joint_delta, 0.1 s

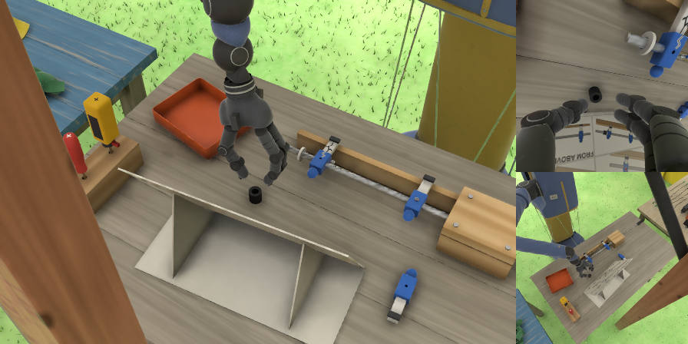R joints 104 37 -114 101 -52 6 48, 834 -105 78, 16 31 -94, -32 91 25, 44, tips 0 -34 177, 15 32 178, -15 32 178. Torso joints 679. Camera 1431 460 1043, -47 -44 -76, -65 76 -4

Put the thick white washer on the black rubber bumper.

R487523528501499533622501t500500500i500500500m500500500
